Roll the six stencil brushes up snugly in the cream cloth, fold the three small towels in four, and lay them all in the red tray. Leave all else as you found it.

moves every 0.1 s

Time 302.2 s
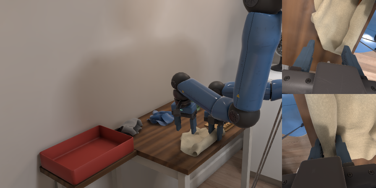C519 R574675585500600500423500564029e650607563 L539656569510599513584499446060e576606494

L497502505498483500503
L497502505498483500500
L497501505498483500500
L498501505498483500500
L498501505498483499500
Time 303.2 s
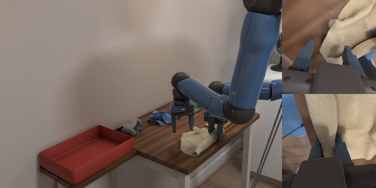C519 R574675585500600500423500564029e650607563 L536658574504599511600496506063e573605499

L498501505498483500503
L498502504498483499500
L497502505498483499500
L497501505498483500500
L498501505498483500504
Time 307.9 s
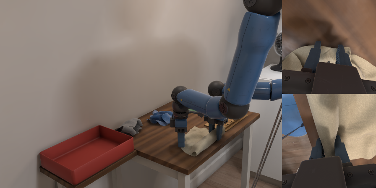C519 R574675585500600500424500565025e650607563 L534676575500600500512500599035e570604505

L500502499499500500497
hold
hold
hold
L500501499
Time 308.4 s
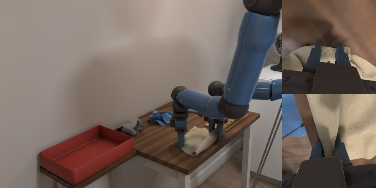C519 R574675585500600500424500565025e650607563 L534676575500600500512500599032e570603506

hold
L500502500500500500496
hold
hold
hold
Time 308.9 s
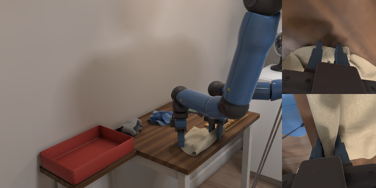C519 R574675585500600500424500565025e650607563 L534676575500600500512500599028e570604506

hold
hold
hold
hold
hold
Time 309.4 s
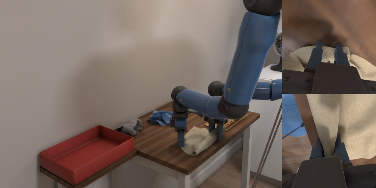C519 R574675585500600500424500565025e650607563 L534676575500600500512500599028e570604506

hold
hold
hold
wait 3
L500502499
hold
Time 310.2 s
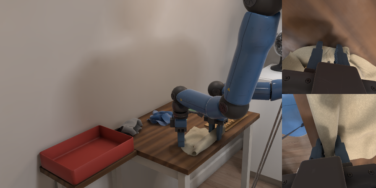C519 R574675585500600500424500565025e650607563 L534676575500600500512500599028e570604506

hold
hold
hold
hold
hold
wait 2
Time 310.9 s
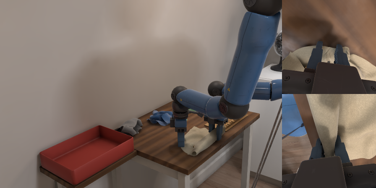C519 R574675585500600500424500565025e650607563 L534676575500600500512500599028e570604505

hold
hold
hold
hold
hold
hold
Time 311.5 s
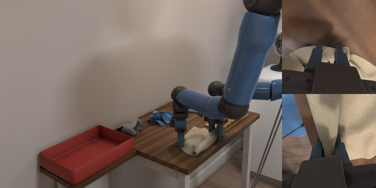C519 R574675585500600500424500565025e650607563 L534676575500600500512500599028e570604505

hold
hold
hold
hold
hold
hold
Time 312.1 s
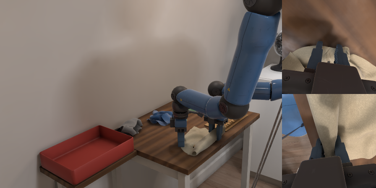C519 R574675585500600500424500565025e650607563 L534676575500600500512500599028e570604505

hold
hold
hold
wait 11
L500503499500500501495
hold
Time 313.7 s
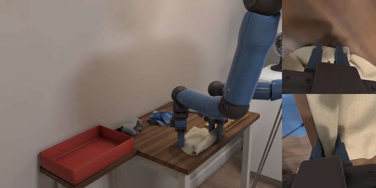C519 R574675585500600500424500565025e650607563 L534676575500600501512499599028e571604505

L500502499499500500500
hold
hold
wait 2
L500503499
hold
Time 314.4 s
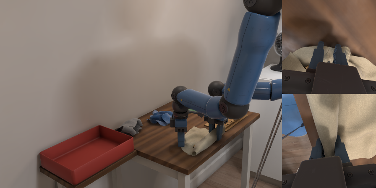C519 R574675585500600500424500565025e650607563 L534676575500600500512500599024e570604506

hold
L500503499500500500495
hold
hold
hold
hold
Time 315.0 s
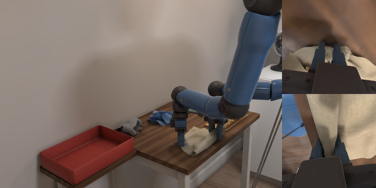C519 R574675585500600500424500565025e650607563 L534676575500600500512500599019e570604505

hold
L500503499499500500495
hold
L500503499500500500495
hold
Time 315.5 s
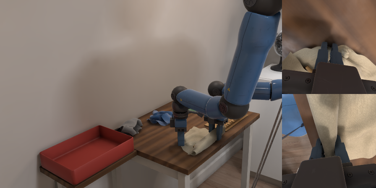C519 R574675585500600500424500565025e650607563 L534676575500600501512499599010e570604505

L501503499499500501497
hold
L500502499500500500497
hold
hold
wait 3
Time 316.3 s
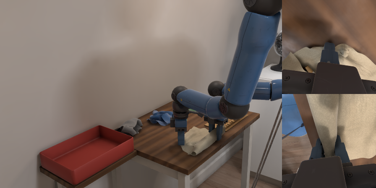C519 R574675585500600500424500565025e650607563 L534676575500600500512500599000e571604505

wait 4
R496501501 L496502500
R492501501 L493502501
R490501501 L491502501
R490501502 L490502501
R490500502 L489502501
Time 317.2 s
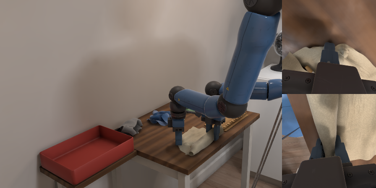C519 R570675585500600500424500564025e646606564 L531676576500600500512500599000e569603507

R491501502 L490502501
R491501502 L490502502
R490500502 L490502502
R490500502 L490502501
R491500502 L490502501
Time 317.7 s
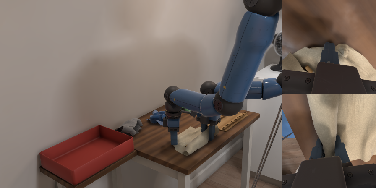C519 R565675586500600500424500564025e641605565 L526676577500600500512500599000e566602509

R491500501 L490502501
R490500501 L490502501
R490500502 L490502501
R491500502 L490502501
R491501502 L490502501
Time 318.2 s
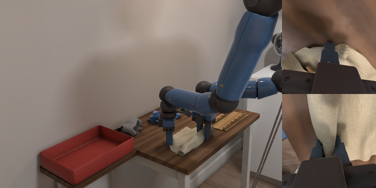C519 R560675587500600500424500565025e637604566 L521676577500600500512500599000e563600512

R491501501 L490502502
R491500501 L490502502
R491500502 L490502501
R490501502 L490502501
R491501501 L490502501
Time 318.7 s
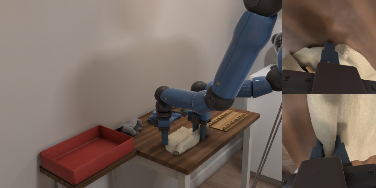C519 R555675588500600500424500565025e631603567 L516676578500600500512500599000e560599514

R495500501
hold
hold
hold
L499501500500500500507
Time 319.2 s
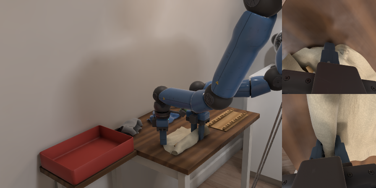C519 R554675588500600500424500565025e630602568 L515676578500600500512500599000e559598515

L499497500
L499491500500500501510
L500488500
L501487500500501500505
R504500499 L503490498500503500500
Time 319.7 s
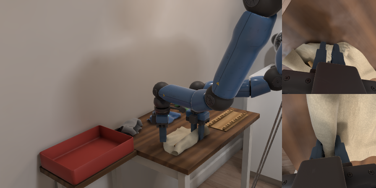C519 R554675588500600500424500564025e630602568 L514671578500600500513500599015e560599514

R507500499 L505494497500506501505
R509500499 L506495496500507501500
R510500499 L506495497500507502505
R510501499 L506495497500508502500
R509500499 L506495496500508501505
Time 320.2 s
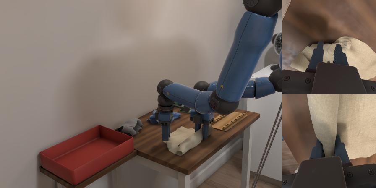C519 R559675587500600500424500564025e635604567 L518668577497600501527500596030e564601511

R509500498 L505495496501507501500
R509500499 L506495496501507501505
R509500499 L506495497500507501500
R510500499 L506495497500507501505
R510500499 L506495497500508501500
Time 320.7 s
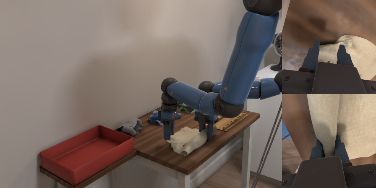C519 R564675587500600500424500564025e640605565 L520665575495600502538500593040e567603507

R509500499 L506495497501508501505
R509500498 L506495497501507501500
R509500498 L506495496500507501505
R509500499 L505495497500508502500
R509500499 L506495496501508502505
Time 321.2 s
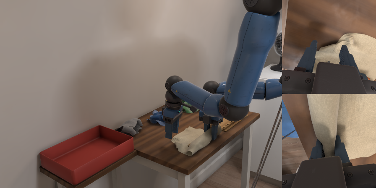C519 R569675586500600500424500565025e645606564 L524662573493600504553500585055e570604503

R509500499 L506495496501507501500
R509500499 L506495497500507501505
R509500499 L506495497500507501500
R509500499 L506495497500507501500
hold
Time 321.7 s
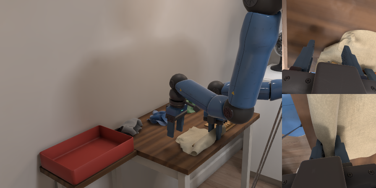C519 R574675586500600500424500565025e650607563 L527660571492599506563501577060e573605499

L501499499
R500500500 L500500500500500500500
hold
hold
L502503506500497499500
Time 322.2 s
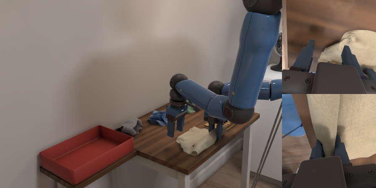C519 R574675586500600500424500564025e650607563 L527660571492599506563501578060e573605499

L504507517499493497500
L505510525498491496500
L506511527498491496497
L507511526498491496500
L507510525498490496500
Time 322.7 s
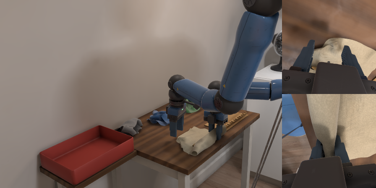C519 R574675586500600500424500564025e650607563 L530665583498600502551500586060e568602511

L504507518499493497497
L502503508500497499500
hold
hold
hold
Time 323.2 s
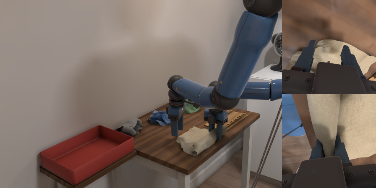C519 R574675586500600500424500564025e650607563 L531667588500600500545500589057e566599516

hold
L501503504500501500497
L503507507500502500495
L503509507500502500500
L502509506500502500500
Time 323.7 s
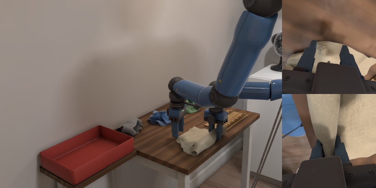C519 R574675586500600500424500564025e650607563 L532671591500600500547500588052e566598519

L501508504
L501509501
L501509499
L500508500
L500505500
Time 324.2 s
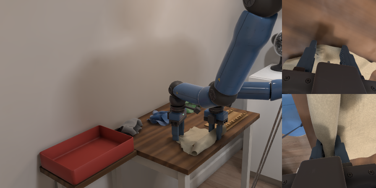C519 R574675586500600500424500564025e650607563 L532675591500600500548500588052e565597521

hold
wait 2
L500500500
L500501500
L500501500
L500501500
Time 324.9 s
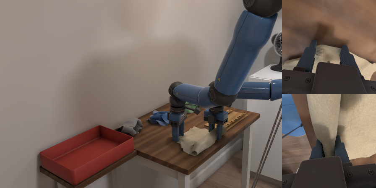C519 R574675586500600500424500564025e650607563 L532676591500600500548500588052e565597521

L500501500500500500496
L500501499
L499502498500500500494
L499502497
L500502497
L500503497500500500494
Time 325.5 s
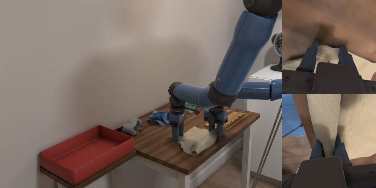C519 R574675586500600500424500565025e650607563 L532676591500600500548500588046e565597520

L500503497
L500503497500500499495
L500503496
L500503496500500500496
L500503496
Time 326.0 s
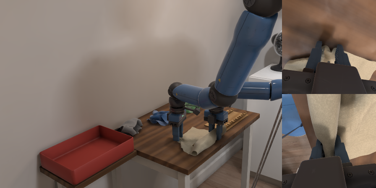C519 R574675586500600500424500565025e650607563 L532676590500600500548500588031e565598519

L500503496500500500495
L500503496
L500503497500500500496
L500504496
L500503496500500500496
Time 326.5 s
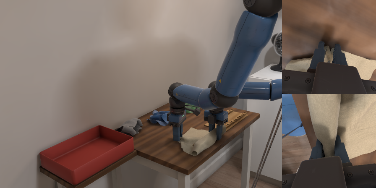C519 R574675586500600500424500565025e650607563 L532676589500600501548500588022e565598518

L500503496
L500503497499500500496
L500503496
L500503497500500500496
L500503496
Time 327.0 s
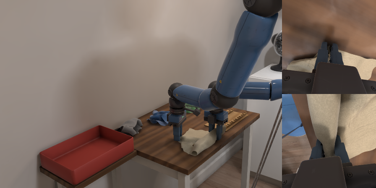C519 R574675586500600500424500564025e650607563 L532676588500600500548500588010e565599517

L500503496500500500497
L499503496
L500503496500500500497
L500503497
hold
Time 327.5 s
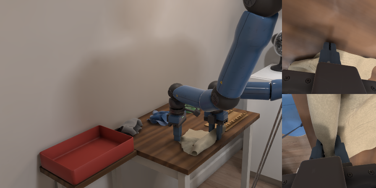C519 R574675586500600500424500564025e650607563 L531676587500600501548499588002e566599516

L500504498
hold
L500503498499500500504
hold
hold
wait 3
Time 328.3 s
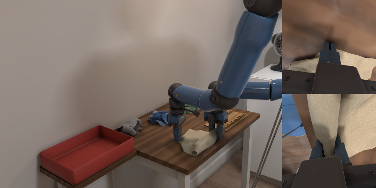C519 R574675586500600500424500564025e650607563 L531676586500600500548500588002e566599517

L500493498501502502500
L499485495502503504500
L499482495503503505500
L500482495502503505500
L502482495503503505500
